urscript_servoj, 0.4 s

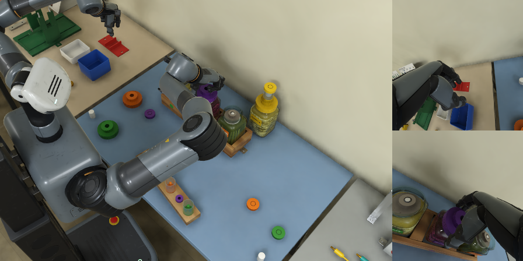R joints 117 47 -105 112 72 -63 97, 584 24 168, 2 -2 -100, 100 -1 2, 85, tips 17 -4 124, 28 97 124, 6 98 125, -13 40 66. L joints 117 122 -98 120 -103 87 -117, 444 414 251, 1 0 -100, -70 -71 -1, 33, tips 17 -22 124, 26 -72 125, 6 -72 125, -13 -40 67. Torso joints 549. Base. Camera -1 -706 1207, 35 47 -81, 81 -58 1
servoj([2.0373, 0.8122, -1.8349, 1.9580, 1.2593, -1.0967, 1.6946]) # right
rq_move(28) # right
set_thumb([0.017, -0.004, 0.124]) # right
set_index([0.028, 0.097, 0.124]) # right
set_middle([0.006, 0.098, 0.125]) # right
set_ring([-0.013, 0.040, 0.066]) # right
servoj([2.0497, 2.1237, -1.7023, 2.0891, -1.7979, 1.5265, -2.0355]) # left
rq_move(166) # left
set_thumb([0.017, -0.022, 0.124]) # left
set_index([0.026, -0.072, 0.125]) # left
set_middle([0.006, -0.072, 0.125]) # left
set_ring([-0.013, -0.040, 0.067]) # left
set_torso([0.549])
set_base([0.000, 0.000, 0.0000])

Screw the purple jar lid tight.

servoj([1.9368, 0.9825, -1.7848, 1.9473, 1.4708, -0.6587, 0.7590]) # right
rq_move(29) # right
set_index([0.028, 0.098, 0.124]) # right
set_middle([0.006, 0.099, 0.124]) # right
set_ring([-0.013, 0.040, 0.067]) # right
servoj([2.0486, 2.1243, -1.7032, 2.0898, -1.7995, 1.5252, -2.0351]) # left
rq_move(167) # left
set_middle([0.006, -0.072, 0.124]) # left
set_base([0.000, 0.000, -0.0002])
